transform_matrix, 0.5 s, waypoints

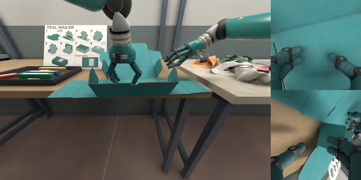R 649 -172 866, 9 79 -61, -68 49 54, 42, tips 0 -29 145, 12 30 146, -12 30 146. L 536 41 822, 30 -1 -95, -20 -98 -5, 52, tips 0 34 145, 12 -35 146, -12 -35 146. Base. Head 0 28. Camera 188 0 963, 88 0 -47, 0 -100 0
right matrix: -0.725 -0.683 0.093 0.649 -0.364 0.494 0.789 -0.172 -0.585 0.538 -0.607 0.866; gripper: 0.042; thumb: 0.000 -0.029 0.145; index: 0.012 0.030 0.146; middle: -0.012 0.030 0.146
left matrix: 0.932 -0.202 0.300 0.536 -0.207 -0.978 -0.013 0.041 0.296 -0.050 -0.954 0.822; gripper: 0.052; thumb: 0.000 0.034 0.145; index: 0.012 -0.035 0.146; middle: -0.012 -0.035 0.146
base: 0.000 0.000 0.000
head: 0.000 0.490

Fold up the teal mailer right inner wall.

right matrix: -0.941 -0.263 0.213 0.720 -0.016 0.663 0.748 -0.146 -0.337 0.701 -0.628 0.865; gripper: 0.040; thumb: 0.000 -0.030 0.146; index: 0.012 0.028 0.147; middle: -0.012 0.028 0.147
left matrix: 0.936 -0.200 0.289 0.535 -0.208 -0.978 -0.005 0.041 0.284 -0.056 -0.957 0.806; gripper: 0.069; thumb: 0.000 0.049 0.146; index: 0.012 -0.035 0.147; middle: -0.012 -0.039 0.148
